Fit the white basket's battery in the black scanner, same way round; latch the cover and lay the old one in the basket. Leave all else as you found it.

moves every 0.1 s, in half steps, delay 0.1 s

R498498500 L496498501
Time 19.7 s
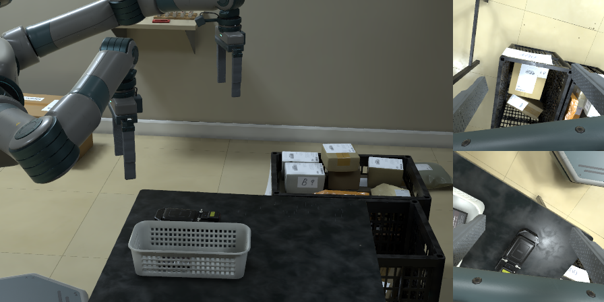C524 R443672613500600500470500596128e418627536 L505663729500600500470500596128e428608765

B500500494
B500500479
B500500462
B500500449
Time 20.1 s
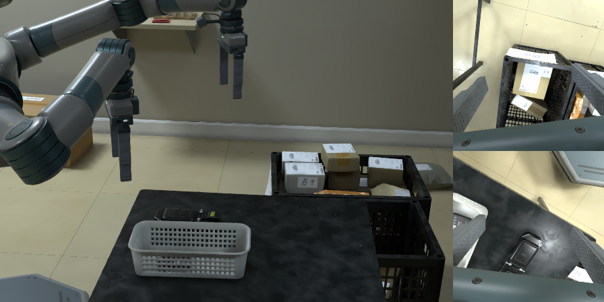C524 R440672609500600500474500597128e414627534 L507663722500600500474500597128e431608763

B500500446
B500500451
B500500465
B500500483
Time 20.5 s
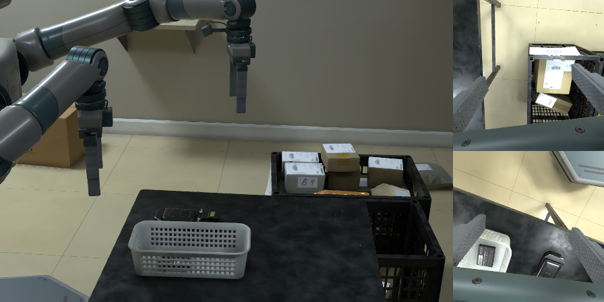C524 R428672592500600500489500599128e391628523 L511663694500600500489500599128e442608746

hold
hold
hold
hold
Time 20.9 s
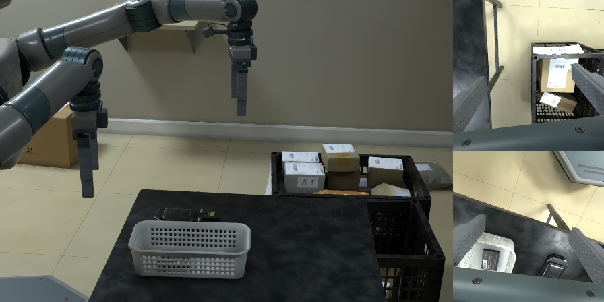C524 R427672591500600500491500600128e386627521 L511663692500600500491500600128e444608743

R515504511501502504460 L483504490499502496460
R535510525500504508460 L467512481499504494460
R563518543501508512463 L442524462500508490460
R587526558500510518500 L420532447499510486480
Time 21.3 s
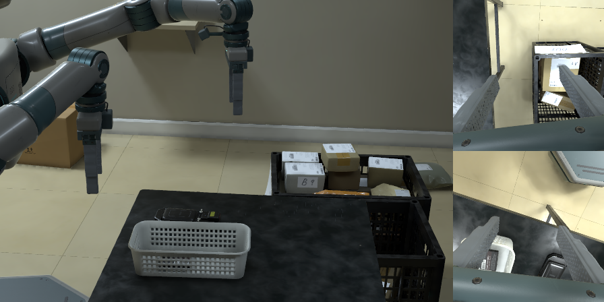C524 R430673593497600500492499600088e388626522 L509664690502600500492500600086e444608745

R604532566501512520500e616460565 L397540429498512482500e490484545
R611538571501512522500e625464578 L385546420497514478500e489480533
R613542572501512522500e624474584 L376550416497514478500
R613546572501514522500e624486592 L373552413499516478500
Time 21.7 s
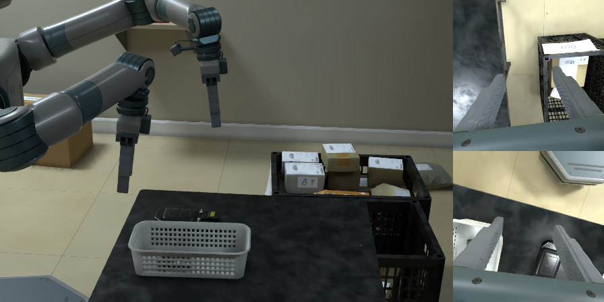C524 R446678603485599501498498600076e406620531 L494671679512599499499501600072e442605753

R613550572501514520500e621498597 L376554408499516480500
R613556570501514520500e616506602 L383556402499516480500
R610558569499512521500e613520607 L397558391500514482500
R604556566498512519500e605526609 L417558380498510484500
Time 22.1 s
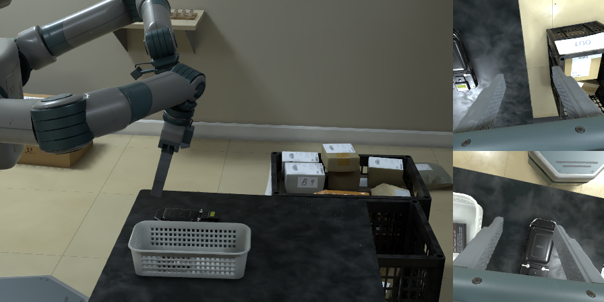C524 R464686614472596503506498600076e425618546 L475680664525597498507500600072e441602749

R587548556500508516500e586526597 L442560366500508490500
R566536544499508513500e563522578 L467560358499506494500
R541522527 L488556359499504496500
L499548371
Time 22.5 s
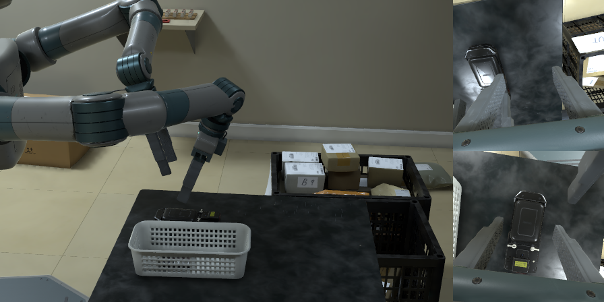C524 R478694622463593504511500599076e439622561 L466689643530595497511499599072e442604730

L504538394
L505526423
L504516454
hold
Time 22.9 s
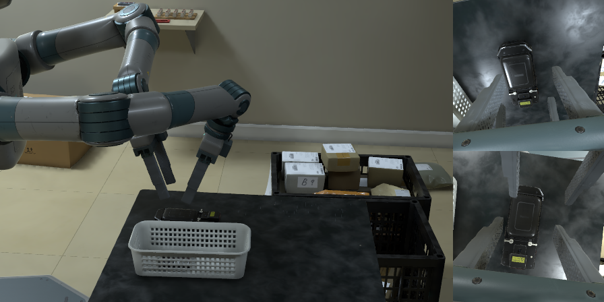C524 R480695623462593504512500599076e442623564 L467696626531595497512499599072e441611712

hold
L500498498
hold
hold
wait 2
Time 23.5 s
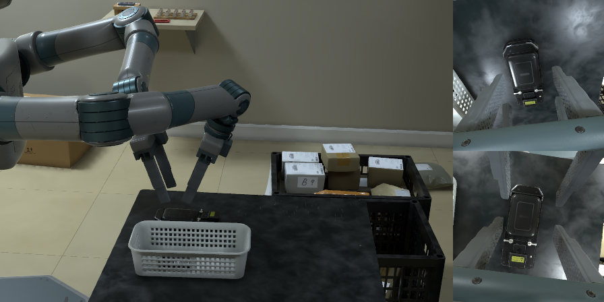C524 R480695623463593504512500599076e442623564 L467696624531595496512500599072e440613710

R497496503 L497496503
R497494503
hold
L497496503
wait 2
R501510498500500500476 L503510497
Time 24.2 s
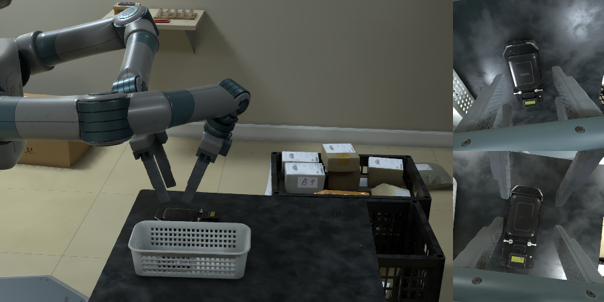C524 R480694623463593504512500599076e442622564 L467696625531595496512500599072e440612710

R505522495 L509524494
R512542489 L514546489
R515554486 L515558486e505542476
R511554487 L512558489e503538479
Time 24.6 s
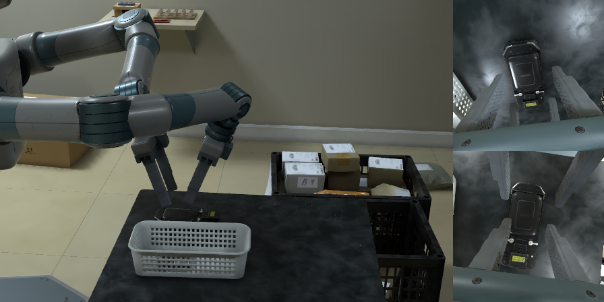C524 R481697622463593505512500599052e442624564 L468699624531595496512500599072e441615709

R506544492 L507548494
R501532498 L501530498
R500520500 L498516500500500500480
R500514500
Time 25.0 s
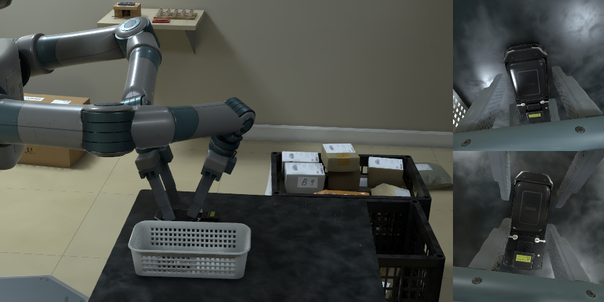C524 R483705621462593505512500599052e443628564 L470708622531595496512500599072e441620706

R502508500
R506504501
R510502500
R513500501 L499500502500500500492
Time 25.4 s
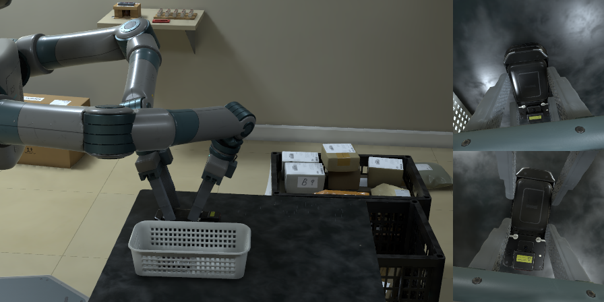C524 R483707620462593504512500599052e443630564 L470708622531595496512500599057e441620706

R516500500
R520500499
R518500498
R514498499
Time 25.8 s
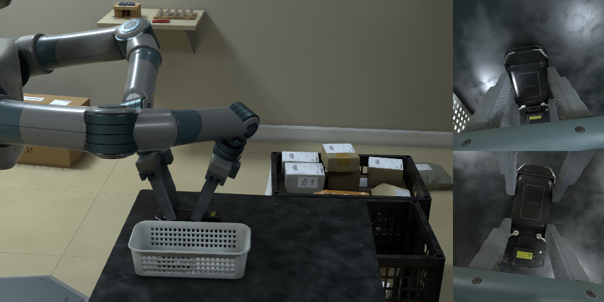C524 R485708620462592504512500599052e444630566 L470708622531595496512500599057e441620706

R508498500
hold
hold
hold
